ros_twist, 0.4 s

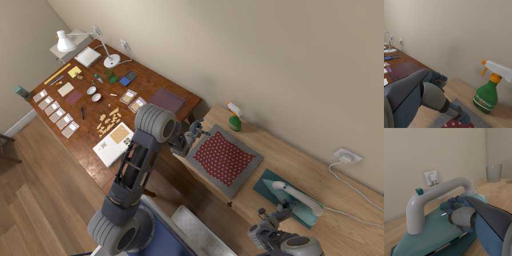R 693 -254 75, 79 42 -44, 52 -85 11, 0, tips 27 66 79, 26 96 100, 5 34 54, -8 32 50. L 746 239 191, 69 -38 -61, -49 -87 0, 58, tips 12 9 104, 13 -88 104, 5 -36 62, -8 -33 55. Camera 447 -153 1091, 24 44 -87, 63 -75 -20

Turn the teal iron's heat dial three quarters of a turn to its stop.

right_twist: {linear: {x: -0.010, y: 0.002, z: -0.001}, angular: {x: 0.00, y: 0.00, z: 0.00}}
right_gripper: {position: 0.000}
right_thumb: {thumb_x: 0.000, thumb_y: 0.000, thumb_z: 0.000}
right_index: {index_x: 0.000, index_y: -0.009, index_z: 0.004}
right_middle: {middle_x: 0.000, middle_y: 0.000, middle_z: 0.000}
right_ring: {ring_x: 0.000, ring_y: 0.000, ring_z: 0.000}
left_twist: {linear: {x: 0.000, y: 0.000, z: 0.000}, angular: {x: 0.00, y: 0.00, z: 0.00}}
left_gripper: {position: 0.058}
left_thumb: {thumb_x: 0.000, thumb_y: 0.000, thumb_z: 0.000}
left_index: {index_x: 0.000, index_y: 0.000, index_z: 0.000}
left_middle: {middle_x: 0.000, middle_y: 0.000, middle_z: 0.000}
left_ring: {ring_x: 0.000, ring_y: 0.000, ring_z: 0.000}
